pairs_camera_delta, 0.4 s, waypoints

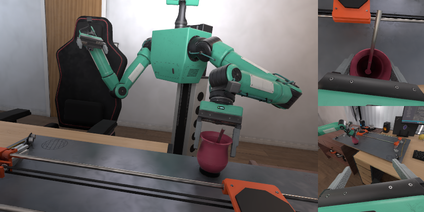R -314 -278 902, 40 60 -69, -84 -5 -54, 110. L 146 112 494, -23 93 -27, -96 -17 24, 83. Camera 1061, 9 -97 -24

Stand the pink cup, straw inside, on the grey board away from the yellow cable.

R: position x=+0 y=+1 z=+0 rotation rx=-0.1 ry=+0.0 rz=+0.0 | L: position x=-4 y=-26 z=-5 rotation rx=-0.5 ry=+0.2 rz=+0.3 grip=-5
